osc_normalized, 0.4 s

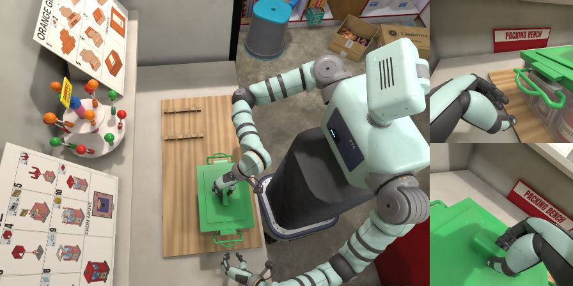R 513 35 159, 4 21 -98, 98 -18 0, 13, tips 13 25 104, 18 50 105, 4 51 105. L 533 235 86, -12 -70 -71, -99 16 0, 20, tips 13 -23 104, 18 -55 105, 4 -55 106. Base. Camera 624 283 1109, -13 -42 -90, -97 26 1

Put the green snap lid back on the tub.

[-0.010, 0.001, -0.073, -0.014, 0.007, 0.000, 0.55, -0.004, -0.082, 0.009, 0.005, 0.059, 0.014, 0.002, 0.038, 0.005, -0.004, 0.000, 0.003, 0.000, 0.000, 0.000, 0.50, 0.000, 0.000, 0.000, 0.000, 0.000, 0.000, 0.000, 0.000, 0.000, 0.000, 0.000, 0.000]
